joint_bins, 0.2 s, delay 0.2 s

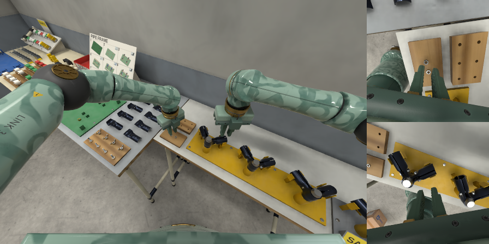R joints 77 39 -80 110 115 -114 -74, 426 -157 163, 0 0 -100, 1 -100 0, 15. L joints 93 5 -126 67 123 -66 -67, 514 52 53, 0 -1 -100, 60 -80 1, 16. Torso joints 404. Base. Head 0 50. Camera 122 0 587, 64 0 -77, 0 -100 0

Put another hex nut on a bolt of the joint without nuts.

128 128 128 128 128 128 128 35 127 128 128 127 128 128 127 37 128 128 128 128 128 128
